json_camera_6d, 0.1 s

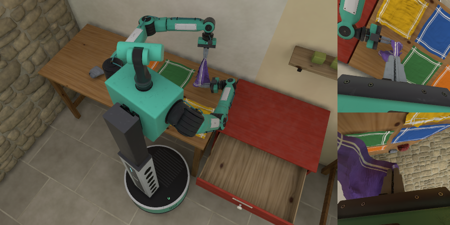R 244 -197 1802, -91 -2 41, -24 83 -50, 2. L 236 -365 1594, -1 72 69, -99 -10 10, 2. Base. Camera 2385, -4 -52 -85
{"right": {"position": [0.244, -0.197, 1.802], "rotation": [0.331, 0.551, 0.766, -0.236, 0.834, -0.498], "gripper": 0.002}, "left": {"position": [0.236, -0.365, 1.594], "rotation": [-0.143, 0.682, -0.717, -0.990, -0.104, 0.099], "gripper": 0.002}, "base": [0.000, 0.000, 0.000]}

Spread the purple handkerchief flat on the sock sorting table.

{"right": {"position": [0.244, -0.197, 1.802], "rotation": [0.331, 0.551, 0.766, -0.236, 0.834, -0.498], "gripper": 0.005}, "left": {"position": [0.236, -0.365, 1.594], "rotation": [-0.144, 0.683, -0.716, -0.989, -0.105, 0.100], "gripper": 0.000}, "base": [0.000, 0.000, 0.000]}
